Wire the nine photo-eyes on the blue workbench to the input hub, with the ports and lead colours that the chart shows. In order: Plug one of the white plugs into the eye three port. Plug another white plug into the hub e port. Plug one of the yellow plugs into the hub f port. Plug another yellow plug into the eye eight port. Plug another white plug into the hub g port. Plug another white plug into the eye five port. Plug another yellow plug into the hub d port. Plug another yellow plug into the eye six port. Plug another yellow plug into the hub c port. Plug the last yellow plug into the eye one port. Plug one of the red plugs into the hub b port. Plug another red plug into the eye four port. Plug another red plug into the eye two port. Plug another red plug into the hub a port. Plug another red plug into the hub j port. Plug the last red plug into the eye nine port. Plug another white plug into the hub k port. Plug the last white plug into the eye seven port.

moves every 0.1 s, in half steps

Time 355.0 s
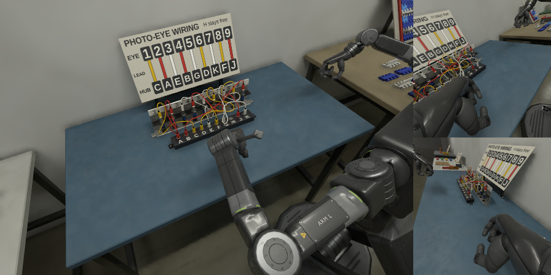C548 R636657474485588456406500533009t517530606i518564607m506544574r490540566l479539560e733633453 L526664379540592503498504400009t518471606i518435608m506457574r490460566l479461559e525630278

L499502478
hold
hold
hold
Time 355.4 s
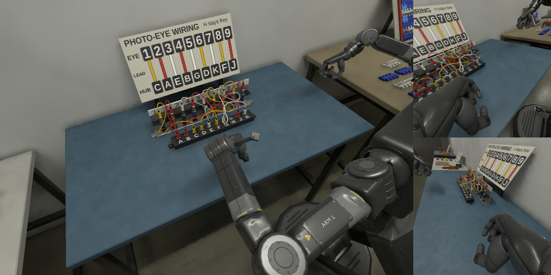C548 R636657474485588456406500533009t517530606i518564607m506544574r490540566l479539560e733633453 L526664374547588501502500400009t518471606i518435608m506457574r490460566l479461559e526629277

L502498500500500500500
hold
hold
hold
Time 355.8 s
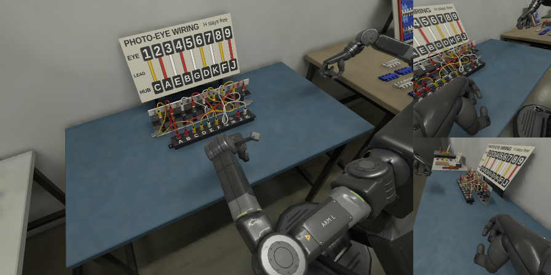C548 R636657474485588456405500533009t517530606i518564607m506544574r490540566l479539560e733633453 L526664374547588501502500400009t518471606i518435608m506457574r490460566l479461559e526629277

hold
hold
hold
hold
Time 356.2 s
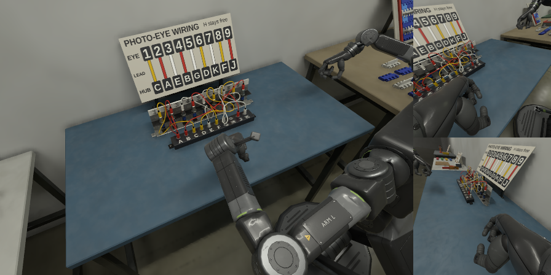C548 R636657474485588456405500533009t517530606i518564607m506544574r490540566l479539560e733633453 L526664374547588501502500400009t518471606i518435608m506457574r490460566l479461559e526629277

done
